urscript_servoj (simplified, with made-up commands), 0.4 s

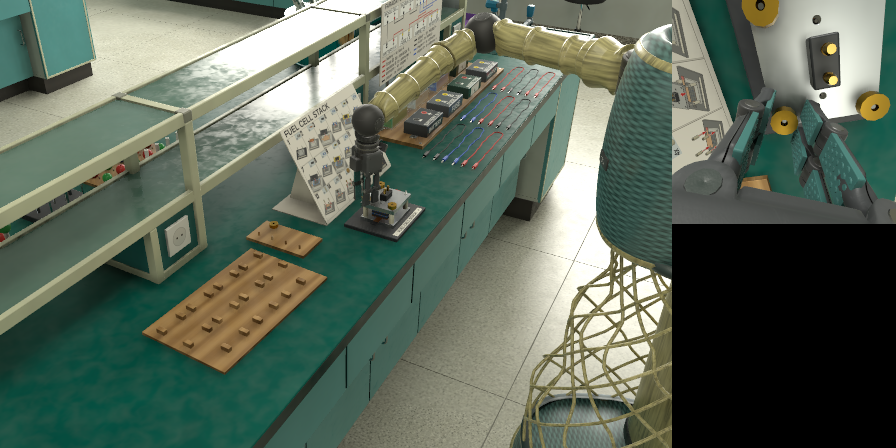R joints 89 51 74 101 86 73 12, 747 -273 922, 0 0 -100, -62 79 -1, 29. Torso joints 763. Base. Camera 674 1484 1934, 8 -84 -53, -100 -9 0
servoj([1.5525, 0.8869, 1.2872, 1.7556, 1.4964, 1.2815, 0.2142])
rq_move(190)
set_torso([0.763])
set_base([0.000, 0.000, 0.0000])

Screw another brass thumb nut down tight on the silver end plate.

servoj([1.5587, 0.8864, 1.2754, 1.7547, 1.5021, 1.2696, -0.5943])
set_torso([0.764])
set_base([0.000, 0.000, -0.0002])
